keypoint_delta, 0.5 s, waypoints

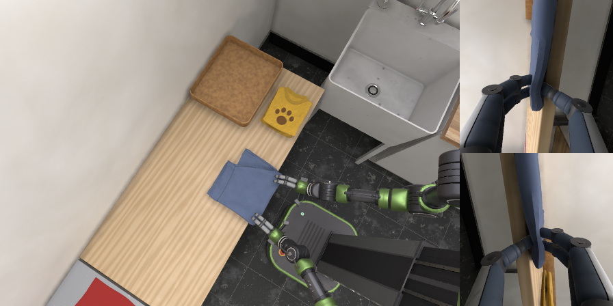R 213 1355 201, -94 10 31, -9 -99 5, 5, tips 0 -11 143, 12 12 145, -12 12 145. L 112 1356 30, -73 10 67, 9 99 -6, 7, tips 0 11 143, 12 -12 145, -12 -13 145. Base. Camera 1373, 0 97 24, 100 0 0

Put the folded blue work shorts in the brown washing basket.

R499500500500494501501505500t500523488i500481492m500481492 L498500501500493500501506499t500478488i500518492m500520491 B500500500
